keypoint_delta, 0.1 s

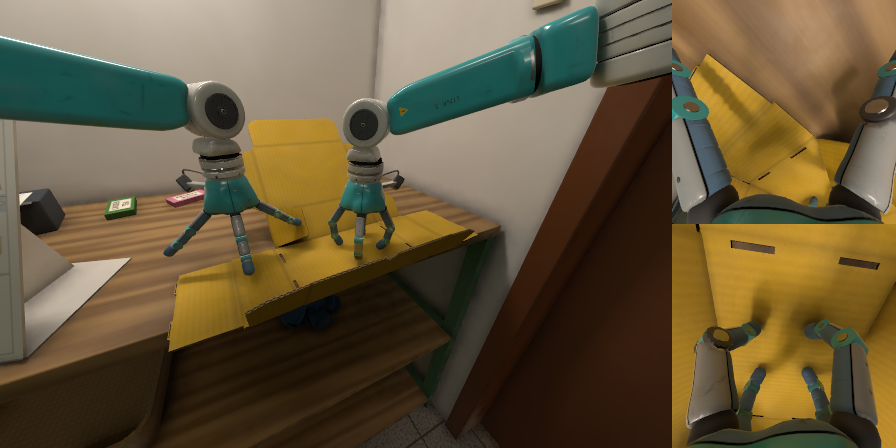R 48 237 376, -1 100 0, -18 -1 -98, 67, tips 0 -41 124, 37 0 123, 0 40 123, -40 0 123. L -167 220 337, 1 100 0, -45 0 89, 126, tips 0 105 99, 104 0 100, 0 -103 101, -105 0 99. Base. Head -16 28. Camera 1102, 0 47 89, 100 0 0

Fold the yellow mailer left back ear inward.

R503517497502500510498498489t500499500i520500501m500509501r498500500 L487493483499501499500501499t500501499i501500498m500498497r495500493 B500500500
